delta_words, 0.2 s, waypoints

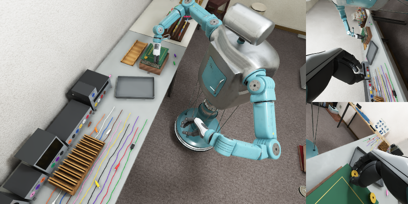R 81 981 1046, 1 100 1, -16 1 -99, 17, tips 13 30 124, 24 61 125, 6 62 125. L 200 809 383, -67 73 12, 5 21 -98, 15, tips 15 -32 125, 24 -62 125, 6 -62 126. Base. Camera 1110, 4 83 55, 100 -5 0

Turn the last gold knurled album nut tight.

R near 1 cw 20 close 15t503514496i499495498m501495498 L right 0t500500501i500500500m500500500 B500500500
